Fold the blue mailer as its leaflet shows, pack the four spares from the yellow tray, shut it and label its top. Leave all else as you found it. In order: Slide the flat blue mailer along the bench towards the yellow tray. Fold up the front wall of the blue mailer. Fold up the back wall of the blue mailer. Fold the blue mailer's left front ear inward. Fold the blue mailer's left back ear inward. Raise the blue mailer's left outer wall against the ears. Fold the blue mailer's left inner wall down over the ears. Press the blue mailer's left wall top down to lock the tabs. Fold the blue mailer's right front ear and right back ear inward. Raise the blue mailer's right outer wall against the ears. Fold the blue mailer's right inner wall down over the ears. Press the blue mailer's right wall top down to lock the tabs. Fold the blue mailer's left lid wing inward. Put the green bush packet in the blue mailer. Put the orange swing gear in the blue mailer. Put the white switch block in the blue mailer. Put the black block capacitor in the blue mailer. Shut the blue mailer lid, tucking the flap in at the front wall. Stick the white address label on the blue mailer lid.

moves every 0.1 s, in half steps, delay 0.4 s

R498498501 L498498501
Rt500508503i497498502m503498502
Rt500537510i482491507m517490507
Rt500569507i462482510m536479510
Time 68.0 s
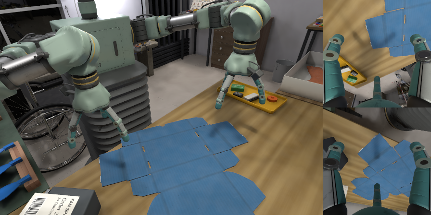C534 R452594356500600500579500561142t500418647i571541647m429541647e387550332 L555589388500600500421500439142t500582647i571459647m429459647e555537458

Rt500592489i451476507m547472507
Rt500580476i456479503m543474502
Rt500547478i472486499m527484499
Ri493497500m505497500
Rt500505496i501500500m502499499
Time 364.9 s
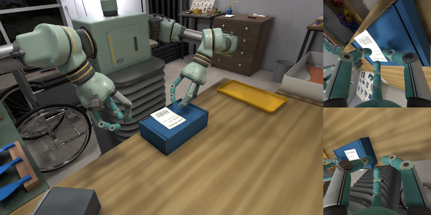C534 R467586357540591508409538516024t500480647i517510647m483510646e374543346 L512602399453582467568557546028t500522647i519489647m481489647e570573478

L515508486
L527506468t500507503
L540504455t500509504
L546504450t500510505
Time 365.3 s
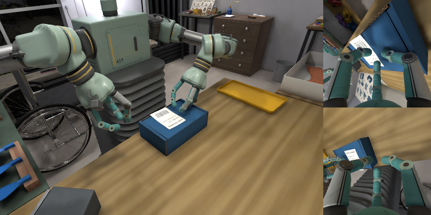C534 R467586357540591508409538516024t500480647i517510647m483510646e374543346 L512605399453582467568557546024t500516644i519489647m481489647e570575479

L550504447t500512505
L550504447t500513505
L551504446t500514505
L551504446t500515505
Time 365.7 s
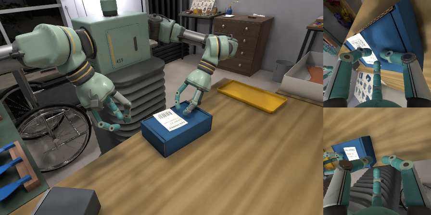C534 R467586357540591508409538516024t500480647i517510647m483510646e374543346 L518605392453582468568557546023t500516644i519489647m481489647e569574476

L551506446t500516505
L551506446t500517505
L551508446t500517506
L551508446t500518506
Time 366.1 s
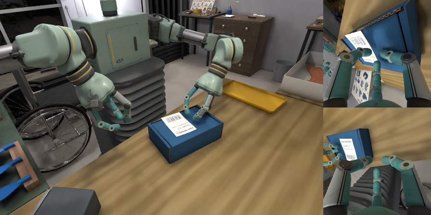C534 R467586357540591508409538516024t500480647i517510647m483510646e374543346 L526605383453582468568557546025t500517645i519489647m481489647e568571471

L551508446
L551510446t500518505
L551510446t500518505
L549510450t500519505
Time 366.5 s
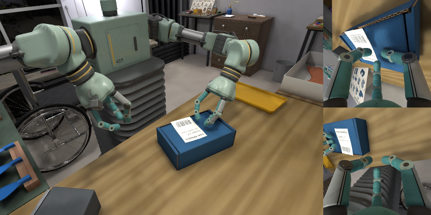C534 R467586357540591508409538516024t500480647i517510647m483510646e374543346 L533604376453582467568558546026t500519646i519489647m481489647e565568464

L535512466t500519505
Lt500519505
L508512495t500519505
Lt500520505
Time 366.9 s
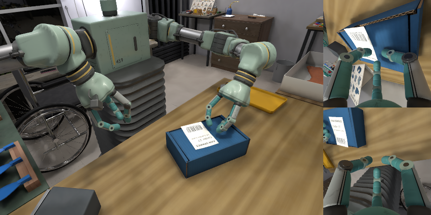C534 R467586357540591508409538516024t500480647i517510647m483510646e374543346 L541604366452582468568558546027t500520646i519489647m481489647e560564455

hold
hold
R526508519496500498500t500495500i504503500m496503500
R554520537493500493500
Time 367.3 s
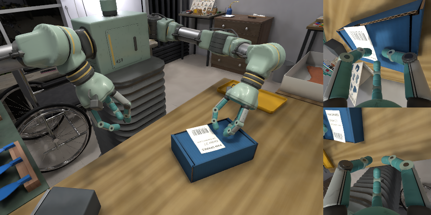C534 R467586357540591508409539516024t500480647i517510647m483510646e374543346 L543604364453582467568558546027t500521646i519489647m481489647e559563453

R587532559490498488500t500496500e581496475
R606540570488498484500i502501500e606494473 Lt500518504
R617544577487498482500m499500500e627502472
R620548581487498482500e641510477
R620548578485498481500
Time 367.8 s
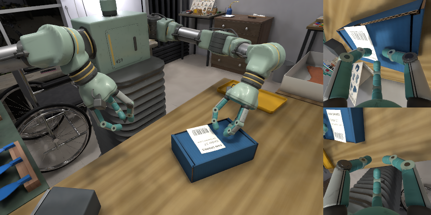C534 R473588361543590506410542515033t500475647i521512647m479512646e380542344 L543604364453582467568557546027t500521646i519489647m481489647e558563453

R615548574485498481500
R605550561490498480500
R595550549493500481500 Lt500517505
R582552533497500481500
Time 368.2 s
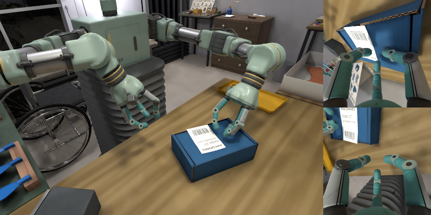C534 R493596372551586499414550510034t500475647i521512647m478512646e402543339 L543604364453582467568557546027t500521645i519489647m481489647e558563453

R573548518497500481500
R554538499498500482500
R535524480499500487500
R515510467499500491500e479518497
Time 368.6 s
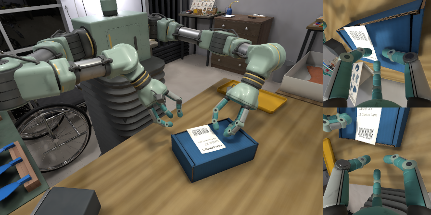C534 R509604381559580495420559507034t500475647i521512647m478512646e420550339 L543604364453582467568557546027t500521645i519489647m481489647e558563453

R502502458498500494500e465506494
R497500454498500494500e461504494
R496500453498500494500i504500501e462506496 Lt500516505
R499498453498500494500
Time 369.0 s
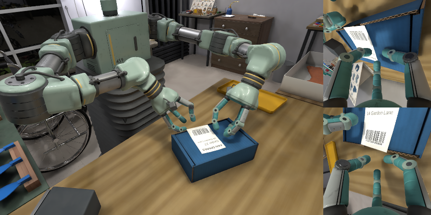C534 R516609380565576495425565507034t500475647i521513647m478512646e423557340 L543604364453582467568557546027t500521645i519489647m481489647e559563453

R501498457498500494500i505500501
R501498461i505500501
R503498467500500496500i505499501 Lt500515505
R503498472i506499501
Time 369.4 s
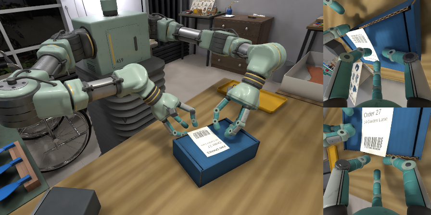C534 R516609372568573494427568506032t500475647i519513646m478512646e417557339 L544604364453582467568557546027t500522646i519489647m481489647e559563453

R505498473500500496500
R506496480i507499501
R505496482i508499501 Lt500515505
R505496485
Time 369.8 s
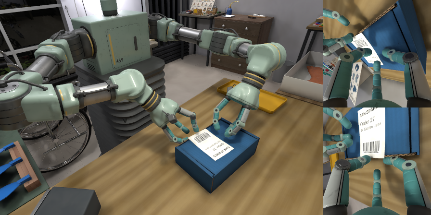C534 R516609367569572494429570506032t500475647i519513646m478512646e413558339 L544604364453582467568557546027t500521646i519489647m481489647e559563453

R504496488i508499502
Ri508499502
Ri508499502 Lt500515504
Ri508499502
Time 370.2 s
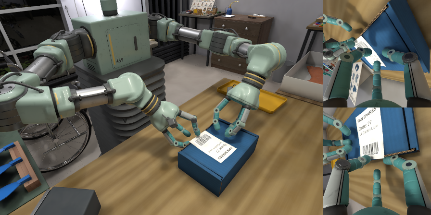C534 R517609363571571494430571506033t500475647i520513646m478512646e412559339 L544604364453582467568557546027t500521646i519489647m481489647e559563453

R502498499i509498502
hold
hold
Ri508499502
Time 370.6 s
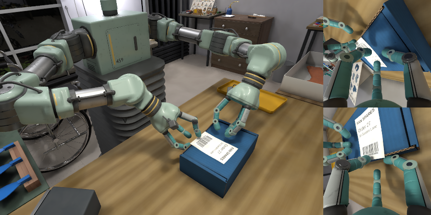C534 R517609362571571494430571506034t500475647i521513646m478512646e411559339 L544604364453582467568557546027t500521646i519489647m481489647e559563453

R503496501
R502492503
R500488504
R500486504
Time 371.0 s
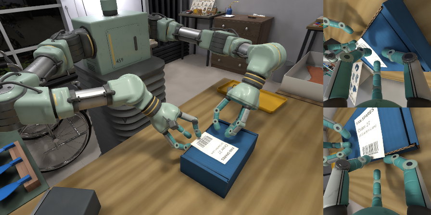C534 R517609362571571494430571506034t500475647i522512646m478512646e411559339 L544604364453582467568557546027t500521646i519489647m481489647e559563453

R501482502 Lt500515504
R501480502i505498501
R503480501i504497501
R503480501i503496500
R504480500i502495500
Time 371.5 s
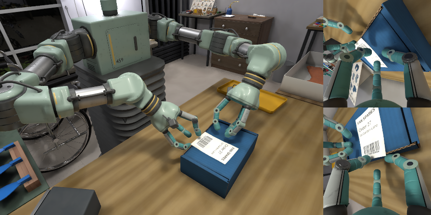C534 R517608362570571494430571506036t500475647i525514648m478512646e412558339 L544604364453582467568557546027t500521646i519489647m481489647e559563453

R506480498i501495499 Lt500515504
R508480497i500494499
R512482497i500494499
R512486497i499496499
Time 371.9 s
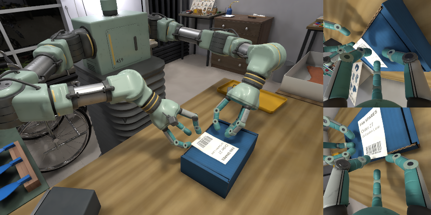C534 R517606362570571494430571506037t500475647i525515648m478512646e412557339 L544604364453582467568557546027t500521646i519489647m481489647e559563453

R512492497i497501499
R511494498i497503500
hold
hold
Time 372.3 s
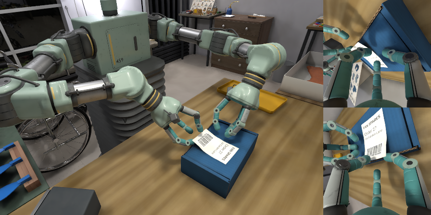C534 R519603361571571494430571506035t500475647i524509647m478512646e412555339 L544604364453582467568557546027t500521645i519489647m481489647e559563453

hold
Lt500514505
hold
hold
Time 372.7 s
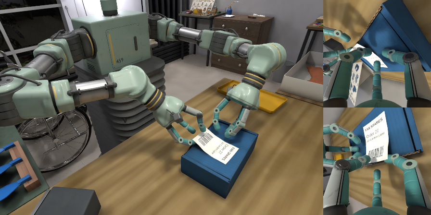C534 R520603361571570494430571506034t500475647i522512647m478512646e413555339 L544604364453582467568557546027t500521645i519489647m481489647e559563453

R504500500
R510500496e512496500
R516500495
R517500494
R518500495
R518500498
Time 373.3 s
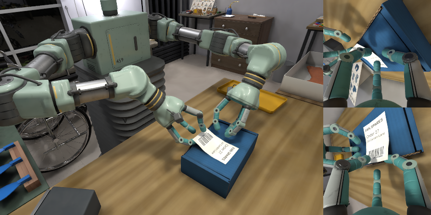C534 R521603360571570494430571506034t500475647i522512647m478512646e414555339 L544604364453582467568557546027t500521646i519489647m481489647e559563453

R514498500
R508498502
hold
hold
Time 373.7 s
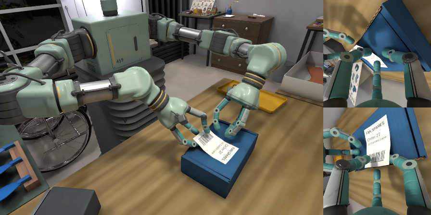C534 R523604359571571494430571506034t500475647i522512647m478512646e416554339 L544604364453582467568557546027t500521646i519489647m481489647e559563453

hold
Rt500505500i495497500m504498500
hold
Rt500505500i495497500m504498500
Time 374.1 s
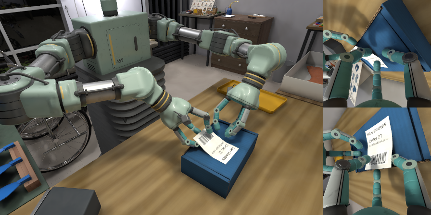C534 R525604359571570494430571506034t500475647i522512647m478512646e417555339 L544604364453582467568557546027t500521646i519489647m481489647e559563453

Rt500505500i494497500m504498500
Rt500505500i495497500m504498500
Rt500505500i494497499m504498500
Rt500505500i494497499m504497500 Lt500514504
Rt500505500i495497500m504497500
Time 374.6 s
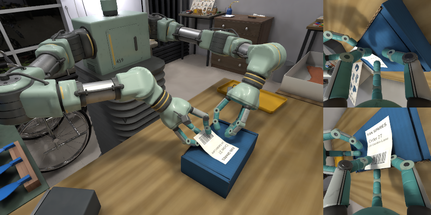C534 R525604359571570494430571506024t500480647i517510647m482510646e417555339 L544604364453582467568557546027t500521646i519489647m481489647e559563453

Rt500505500i495497500m504497500
Rt500500499i495497500m504498500
Rt500499499i494495499m505498500
Ri493495498m505498500
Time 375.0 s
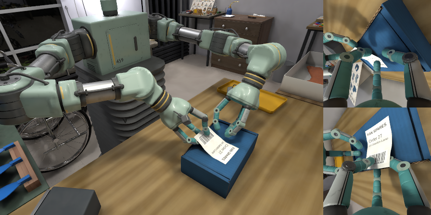C534 R524604359571570494430571506013t500486647i511507647m486508647e417555339 L544604364453582467568557546027t500521646i519489647m481489647e559563453

Rm505497500
Rm505497500
Rt500512494i481489487m515491490
Rt500523487i469482474m526485477
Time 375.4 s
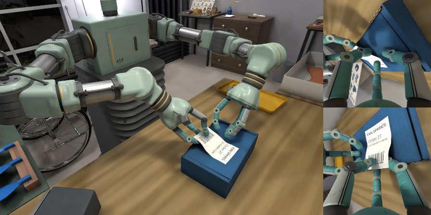C534 R524604359571571494430571506007t500486647i509506649m492505647e417555339 L544604364453582467568557546027t500521646i519489647m481489647e559563453

Rt500519489i472484478m521488481
Rt500519489i473484478m522489481
Rt500519489i473484477m523489481
Ri472483476m524488480 Lt500514505
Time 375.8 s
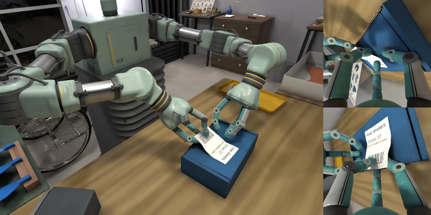C534 R524604359571570494430571506000t500488646i507504647m496501646e417555339 L544604364453582467568557546027t500521646i519489647m481489647e559563453

Rt500520488i471483475m524488479
Rt500521487i470482474m525487478
R500498504502500499500i470482473m526487477
R501494502510506496500t500522486i469481472m527486476
R504492500520510490500i468481471m527486475
R505490497526514486500t500523485i468480470m528485474
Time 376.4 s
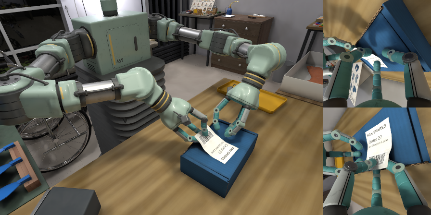C534 R525604359571570494430571506000t500490645i505504647m496500645e417555339 L544604364453582467568557546027t500521646i519489647m481489647e559563453

R507488496530516484500t500524484i467480468m529485472
R507488496531516482500i466480467
R508488495531518482500t500525483i466480466m530485470
R508488495529516486500t500525482i465480465m531484469
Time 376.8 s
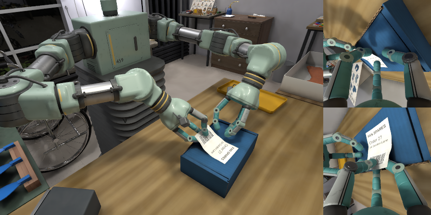C534 R525603359574567497435574517000t500490645i505503647m496500645e415557339 L544604364453582467568557546027t500521646i519489647m481489647e559563453

R508488495525512491500t500526482i465480464
R509488492520510494500t500527481i464480463m532484468
R509490492516506499500t500527480i463480461m532483466
R511490491512504504500t500528479m533483465e513482499
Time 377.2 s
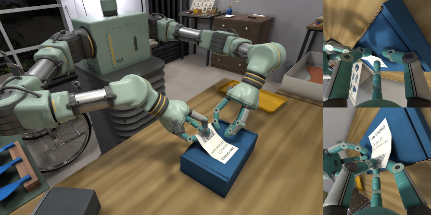C534 R526600358580560501444575536000t500490645i505502646m496500644e412563339 L544604364453582467568557546027t500521646i519489647m481489647e559563453

R510486494510502508500i462479459m533483464e518474498 Lt500514504
R508486495508500509500
R508486495506500510500
R508486495506500510500
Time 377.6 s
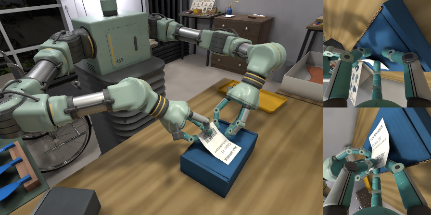C534 R528599357581559503446572544000t500491645i505502646m496500644e412564339 L544604364453582467568557546027t500520646i519489647m481489647e559563453

R508484495506500510500
R508484495508500509500
R507486496508500509500
R507486496
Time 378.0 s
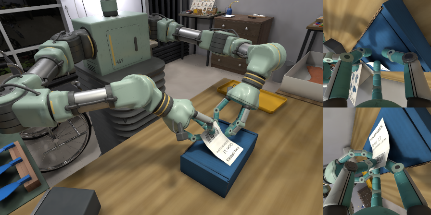C534 R529597355577564506442566547000t500491645i505502646m496500644e414559339 L544604364453582467568557546027t500520646i519489647m481489647e559563453

R507484496503500505500
R505484497502500503500
R505482497502500503500
R505484497502500503500
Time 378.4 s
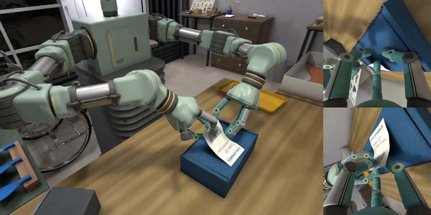C534 R530595354574567509439562550000t500491645i505502646m496500644e417557339 L544604364453582467568557546027t500520646i519489647m481489647e559563453

R505482497502500503500
R506484498502500503500
R505484497502500503500
R505484497
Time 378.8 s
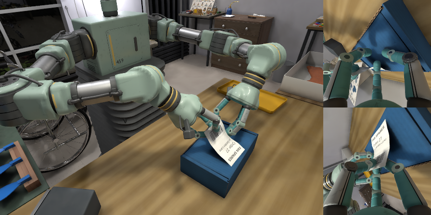C534 R531593353573568509438560551000t500491645i505502646m496500644e418555339 L544604364453582467568557546027t500520646i519489647m481489647e559563453

R505484497501500502500
R506484498
R503484498
R503484498
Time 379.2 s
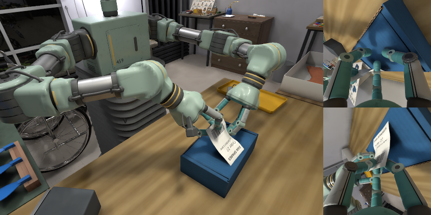C534 R532591353572569510437558551000t500491645i505502646m496500644e419553339 L544604364453582467568557546027t500520646i519489647m481489647e559563453

R503482498
R504484500
R504484500
R504484500
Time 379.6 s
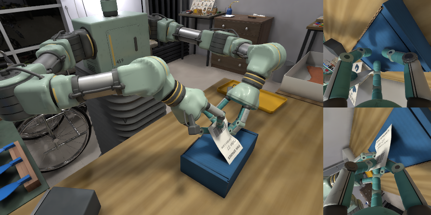C534 R532588352571569510437558552000t500491645i505502646m496500644e420552339 L544604364453582467568557546027t500520646i519489647m481489647e559563453

R503482498
R503484498
R502488499 Lt500515504
hold
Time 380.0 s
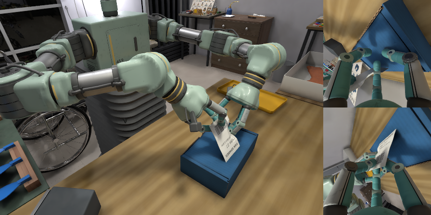C534 R533586352571569510437558551000t500491645i505502646m496500644e421551339 L544604364453582467568557546027t500520646i519489647m481489647e559563453

hold
hold
L498498504
L498484504
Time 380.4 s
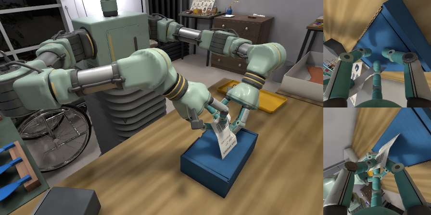C534 R533584351571569510437558552000t500491645i505502646m496500644e421550339 L544604364453582467568557546027t500521646i519489647m481489647e559563453

L498472504
L499464503t500511504
L514464496500496500500t500506502
L529466486500494500500t500496500
